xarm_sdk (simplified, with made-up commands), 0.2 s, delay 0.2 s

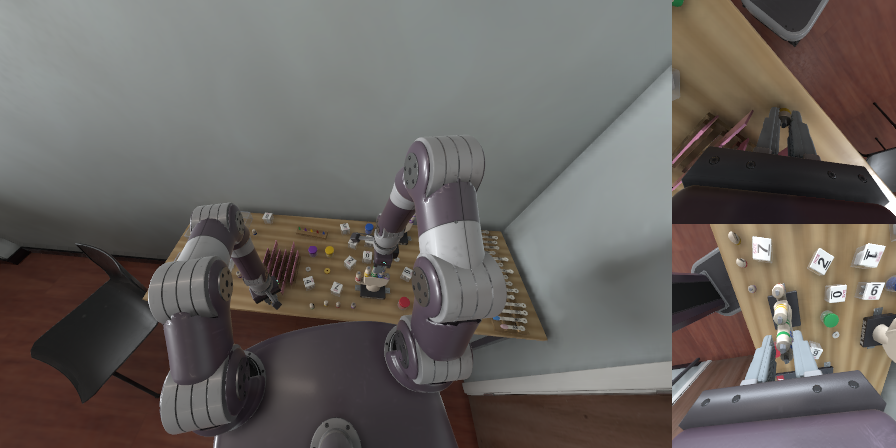R 344 -205 213, -1 0 -100, 97 -25 -1, 26. L 357 193 22, 0 0 -100, -39 92 0, 17. Base. Camera 18 -12 901, 60 -9 -79, -15 -99 0
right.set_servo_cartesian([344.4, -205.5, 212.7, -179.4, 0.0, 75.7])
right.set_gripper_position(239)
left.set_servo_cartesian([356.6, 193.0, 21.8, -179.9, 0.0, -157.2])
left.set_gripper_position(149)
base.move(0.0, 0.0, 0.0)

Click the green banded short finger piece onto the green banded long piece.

right.set_servo_cartesian([343.7, -205.2, 232.4, -179.5, 0.1, 75.7])
left.set_servo_cartesian([355.7, 193.3, 39.0, -179.8, 0.1, -157.2])
left.set_gripper_position(0)
